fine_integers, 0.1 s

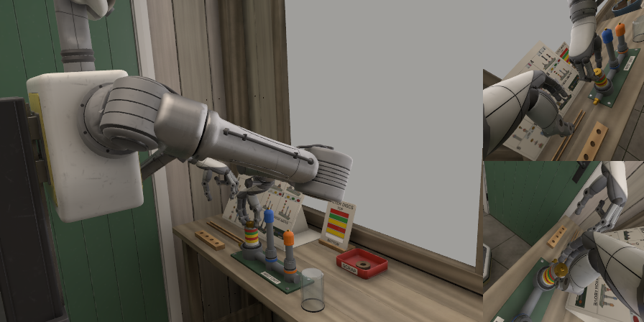R 518 114 125, 1 -2 -100, -8 100 -2, 33, tips 15 26 133, 26 75 135, 7 75 135, -11 43 69. L 499 266 182, 5 -3 -100, -87 50 -5, 59, tips 12 -13 134, 26 -88 135, 7 -88 136, -11 -44 71. Base. Camera -111 -901 585, 50 84 -21, 85 -53 -7
51826,11399,12507,-1242,31274,-349,3298,1452,2561,13348,2558,7493,13523,674,7466,13479,-1070,4326,6900,49882,26573,18197,-15638,26935,-696,5926,1238,-1290,13422,2605,-8839,13529,708,-8833,13555,-1059,-4355,7144,0,0,0

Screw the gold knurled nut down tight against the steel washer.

51946,11523,12784,-5335,30949,-27,2825,1502,2911,13398,2558,7143,13523,672,7168,13528,-1071,4347,7043,49876,26635,18178,-15640,26941,-708,5925,1266,-1262,13424,2603,-8859,13530,706,-8851,13558,-1059,-4326,7076,1,-11,-6
